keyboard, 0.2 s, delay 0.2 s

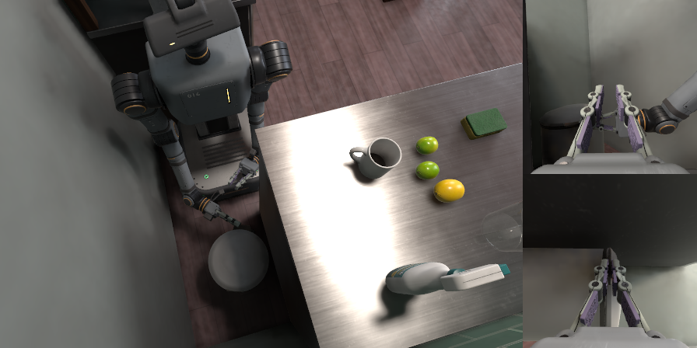R -101 1369 224, 87 -1 -50, -1 -100 0, 4. L -105 1280 376, -46 -47 -75, -87 4 50, 21. Camera 1723, 0 95 31, 100 0 0

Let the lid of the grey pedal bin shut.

R> d7 s26 e3 z20
